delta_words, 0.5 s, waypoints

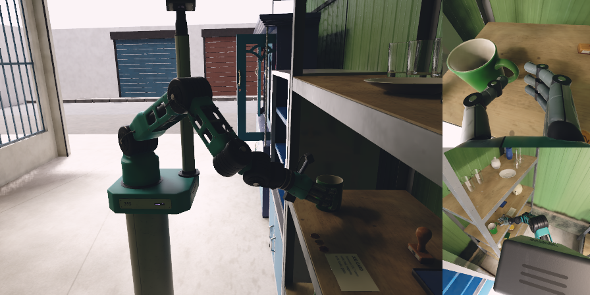R 290 377 826, 89 42 18, 19 2 -98, 22, tips 0 -19 122, 19 18 123, 0 18 123, -19 18 123. Camera 458, -1 27 96, 100 2 0

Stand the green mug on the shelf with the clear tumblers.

R right 29 down 17 away 6 tipaway 0 open 1t500500500i500500500m500501500r500500500
